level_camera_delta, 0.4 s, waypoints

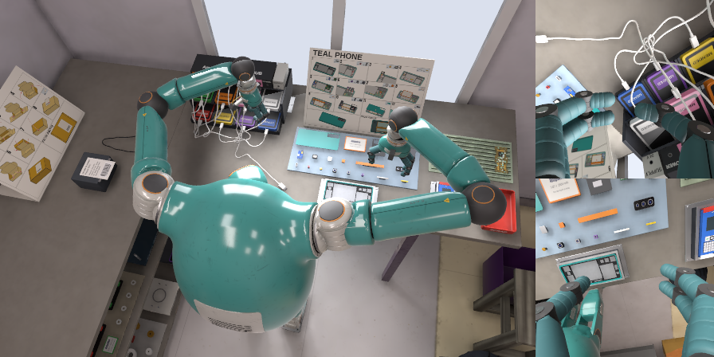R 270 1154 644, 0 100 -1, 92 0 -39, 85, tips 0 -51 146, 12 50 147, -12 50 147. L -153 1173 881, 4 100 2, -63 1 77, 21, tips 0 19 130, 12 -18 131, -12 -19 131. Base. Camera 1348, -8 88 47, 100 9 0

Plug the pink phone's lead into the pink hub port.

R500500500500500500499t500500499i500500500m500500500 L533527414499570500501t500501500i500499500m500500500 B500500500
